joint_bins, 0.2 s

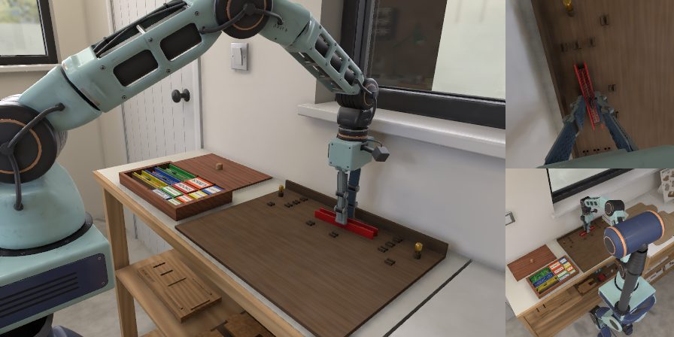R joints 23 54 19 71 -20 58 -97, 633 -134 44, 0 -2 -100, -99 -10 0, 22. Torso joints 343. Base. Camera -46 -588 433, 61 72 -34, 76 -65 1

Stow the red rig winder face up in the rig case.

129 123 129 128 129 132 127 22 128 128 128 128
